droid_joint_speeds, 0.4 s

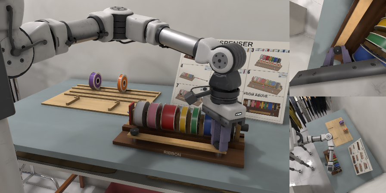R joints 4 97 100 105 87 79 114, 522 -404 52, 1 0 -100, 67 75 1, 24. Torso joints 611. Base. Camera -62 -500 383, 83 45 -33, 47 -88 -2

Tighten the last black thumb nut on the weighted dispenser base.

[0.00, 0.00, 0.00, 0.00, 0.00, 0.00, 0.10, 0.87, 0.000, 0.000, 0.000, 0.000]
